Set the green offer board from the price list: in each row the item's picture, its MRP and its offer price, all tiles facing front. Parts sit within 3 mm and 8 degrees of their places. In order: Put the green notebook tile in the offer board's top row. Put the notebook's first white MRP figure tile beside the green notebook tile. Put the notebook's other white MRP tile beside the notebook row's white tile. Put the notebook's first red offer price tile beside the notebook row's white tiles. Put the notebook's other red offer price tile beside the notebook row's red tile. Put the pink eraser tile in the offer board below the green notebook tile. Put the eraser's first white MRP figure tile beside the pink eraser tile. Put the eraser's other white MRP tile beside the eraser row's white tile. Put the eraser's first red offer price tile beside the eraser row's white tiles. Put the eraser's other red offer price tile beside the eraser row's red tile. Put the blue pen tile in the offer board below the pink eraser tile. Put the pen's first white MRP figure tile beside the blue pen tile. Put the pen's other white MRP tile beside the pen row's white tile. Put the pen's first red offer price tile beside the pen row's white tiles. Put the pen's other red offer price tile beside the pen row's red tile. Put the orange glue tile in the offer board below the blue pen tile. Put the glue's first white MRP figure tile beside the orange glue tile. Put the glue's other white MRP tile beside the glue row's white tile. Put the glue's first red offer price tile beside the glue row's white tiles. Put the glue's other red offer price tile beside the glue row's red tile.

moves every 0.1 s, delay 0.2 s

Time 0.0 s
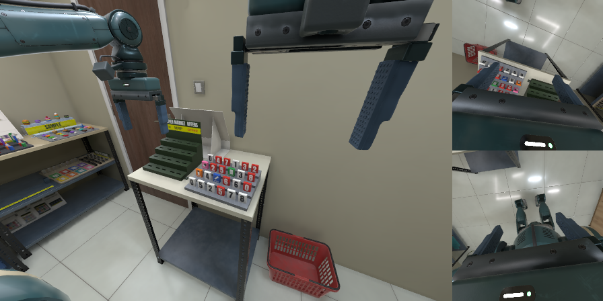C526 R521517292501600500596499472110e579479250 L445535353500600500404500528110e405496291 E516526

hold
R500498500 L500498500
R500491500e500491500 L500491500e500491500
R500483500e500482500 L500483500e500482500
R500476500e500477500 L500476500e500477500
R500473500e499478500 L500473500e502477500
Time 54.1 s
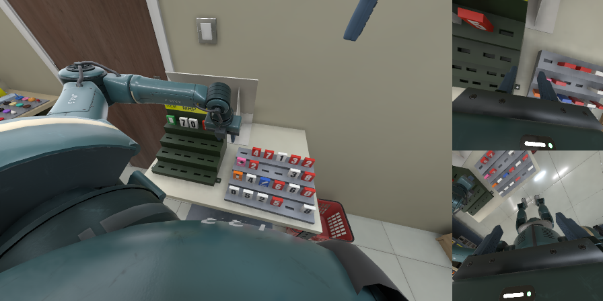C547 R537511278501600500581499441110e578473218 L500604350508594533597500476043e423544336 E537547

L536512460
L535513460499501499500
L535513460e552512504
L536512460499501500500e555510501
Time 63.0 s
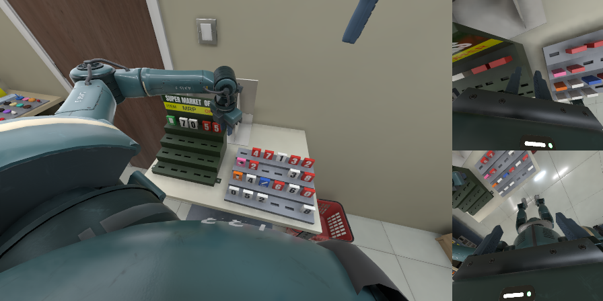C547 R537511278501600500581499441110e578473218 L497601361501598520564515425027e423543336 E537547

L510506489496519503500
L509506489497518503500
L509507488496518503500
L509507489496519502500
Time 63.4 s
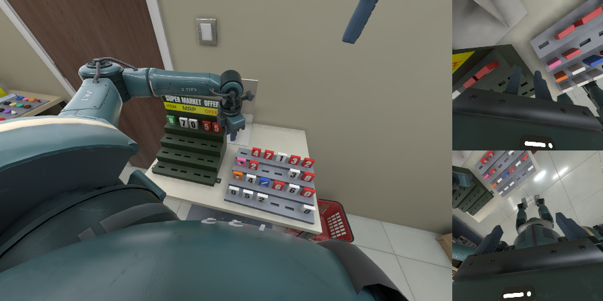C547 R537511278501600500581499441110e578473218 L501603357501599515544513411027e426542337 E537547

L510507489496519502500
L510508488496518501500
L510509488496518501500
L510510488497518501500
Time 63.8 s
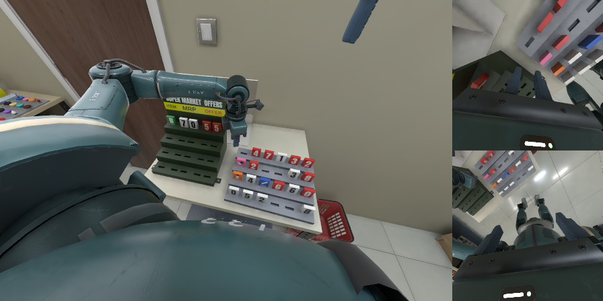C547 R537511278501600500581499441110e578473218 L505607352500600508514508401027e431544339 E537547

L510511488497518501500
L509513490497517501500
L507513492497514501500
L504512494498510500500
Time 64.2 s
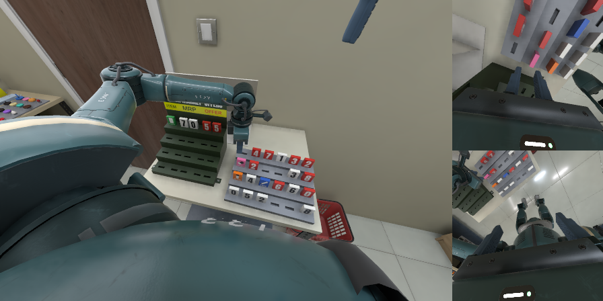C547 R537511278501600500581499441110e578473218 L510611347500600503487503401027e436546340 E537547

L502510497499506500500
L501507499499503500500
L500503500
hold
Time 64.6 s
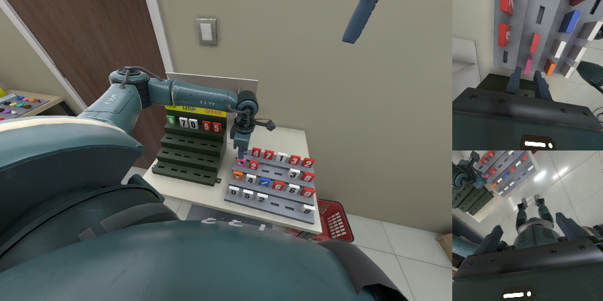C547 R537511278501600500581499441110e578473218 L511616345500600500474500403027e437548340 E537547

hold
hold
hold
L501508500
L501516499
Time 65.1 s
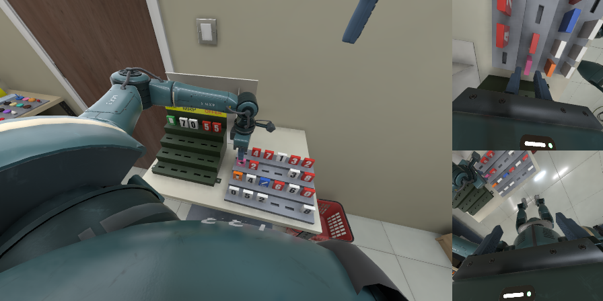C547 R537511278501600500581499441110e578473218 L511617345500600500473500404027e437548340 E537547

L501520499
L500518500
L500513500
L500508500
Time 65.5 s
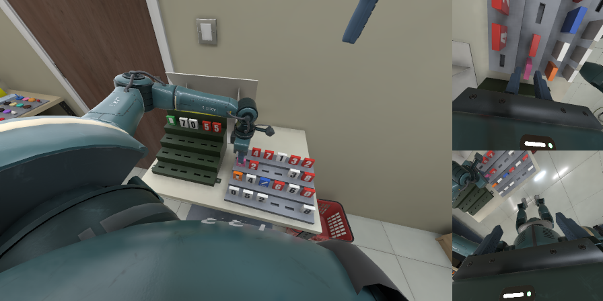C547 R537511278501600500581499441110e578473218 L511623344500600500474500404027e439551340 E537547

hold
L500501500
L500500500500500500473
hold
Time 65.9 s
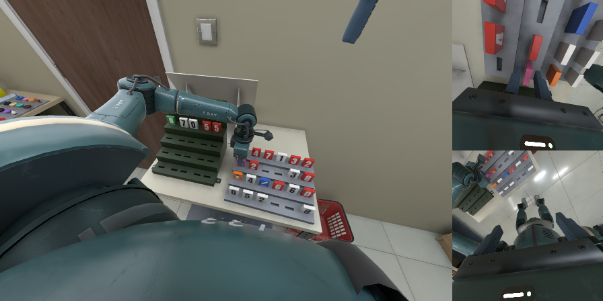C547 R537511278501600500581499441110e578473218 L511626344500600500474500404027e439552340 E537547

hold
hold
hold
hold
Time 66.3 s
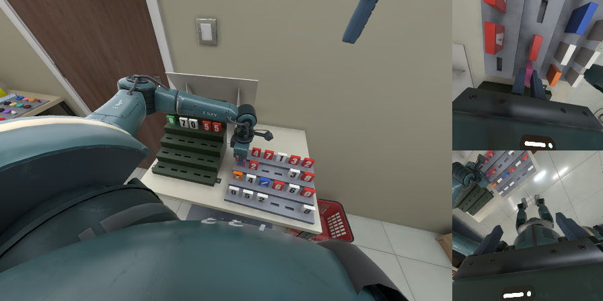C547 R537511278501600500581499441110e578473218 L511626344500600500474500404011e439552340 E537547

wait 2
L500494500
L499487500
L496476502e492487500
L490469504e488483499
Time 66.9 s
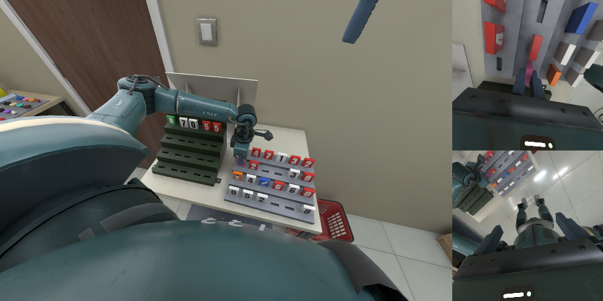C547 R537511278501600500581499441110e578473218 L511624344500600500473500404011e438551340 E537547

L479468508
L467473512
L458481516500499500500
L452487518
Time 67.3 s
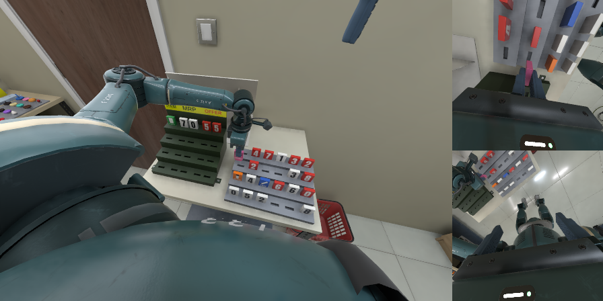C547 R537511278501600500581499441110e578473218 L505612347500600500474500404011e429545338 E537547

L450492519
L449496519500499501500
L449498518
L449498519
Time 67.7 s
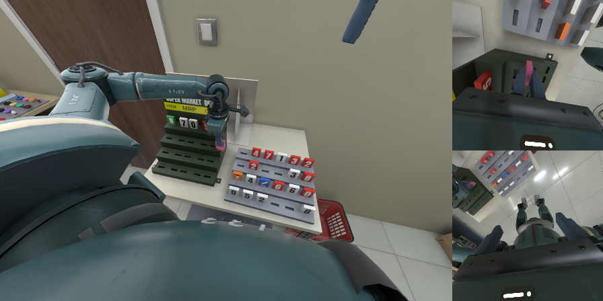C547 R537511278501600500581499441110e578473218 L485607354501600500475500403011e412543329 E537547

L449498519500499500500
L449498519
L450498519
L450499519
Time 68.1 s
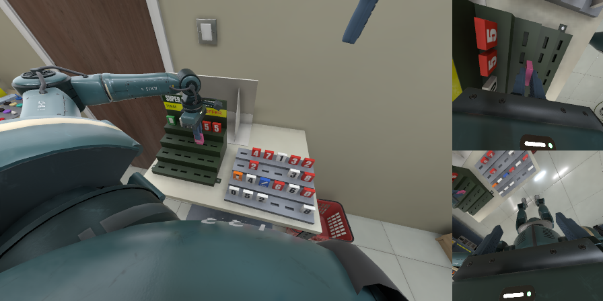C547 R537511278501600500581499441110e578473218 L463606362501600499476499403011e399542319 E537547

L451500518501499501500
L455500517
L462502514
L471504511
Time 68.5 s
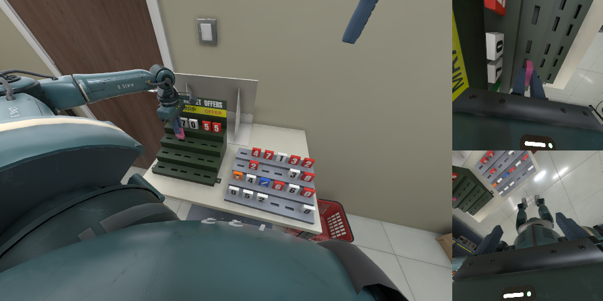C547 R537511278501600500581499441110e578473218 L442606369500600500477500403011e393541312 E537547

L483507506
L493508503
L498505501
hold
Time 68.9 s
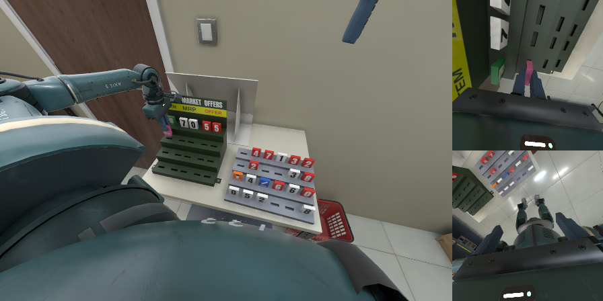C547 R537511278501600500581499441110e578473218 L431608373500600500477500403011e391541310 E537547

hold
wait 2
L500501499
L500503498499500499500
L500505498
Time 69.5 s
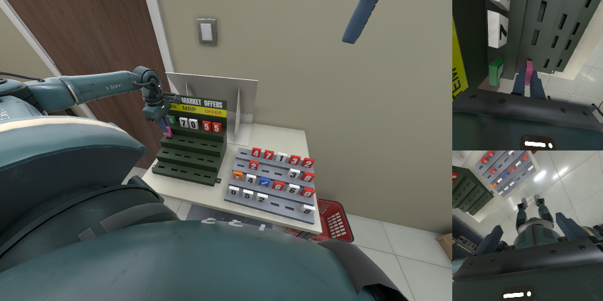C547 R537511278501600500581499441110e578473218 L431609373500600500477500403011e391541310 E537547

L500505499
L500505500
L500505500
L500505500
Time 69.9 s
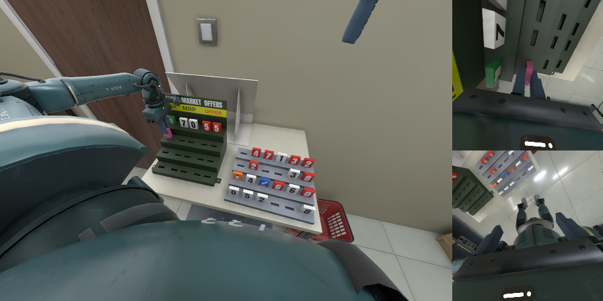C547 R537511278501600500581499441110e578473218 L431611372501600499477499403011e392541310 E537547

L500505500
L500505500
L501505500
L501504500
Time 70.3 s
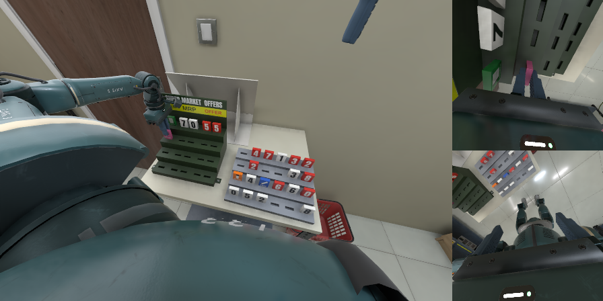C547 R537511278501600500581499441110e578473218 L431613372501600499477499403011e392541310 E537547

hold
hold
L500500500
hold
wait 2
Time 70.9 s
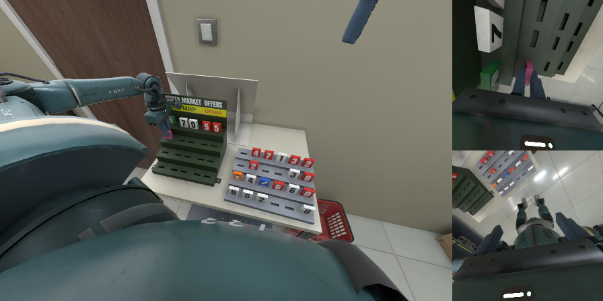C547 R537511278501600500581499441110e578473218 L431614372501600499477499403011e392541311 E537547

L500500500500500500513
hold
hold
hold
hold
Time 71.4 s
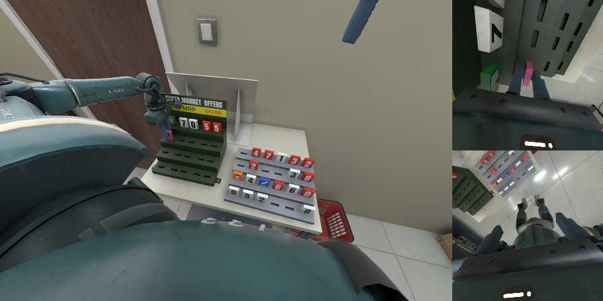C547 R537511278501600500581499441110e578473218 L431614372501600499477499403024e392541311 E537547

L500496500
L500491500
L504486498
L511483495500500500503
L523485490
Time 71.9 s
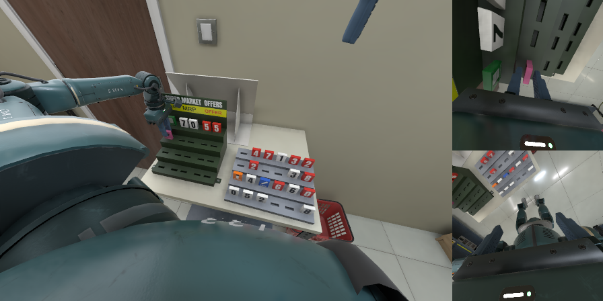C547 R537511278501600500581499441110e578473218 L431611372501600499477499403024e392541310 E537547

L536492484
L545499480
L548503478
L550504477
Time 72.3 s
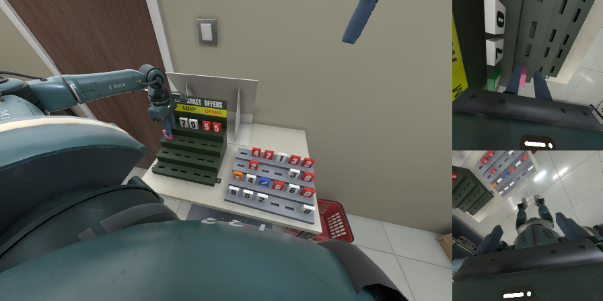C547 R537511278501600500581499441110e578473218 L443606367501600499477500403027e394541313 E537547

L551505477
L550505477500501500500
L550505477
L550504477e529504524
